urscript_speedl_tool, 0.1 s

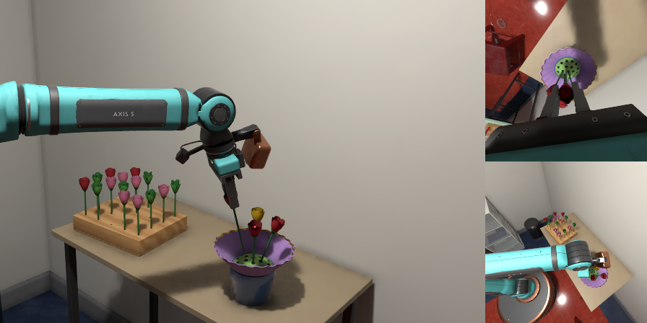R 2 462 1092, 24 96 13, -32 -5 95, 24. Base. Camera 735, 2 32 95, 100 -6 0

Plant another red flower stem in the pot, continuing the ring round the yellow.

speedl(in_tool([0.003, -0.001, 0.083, 0.00, 0.00, 0.00]), a=5)
rq_move(204)
set_base([0.000, 0.000, 0.00])
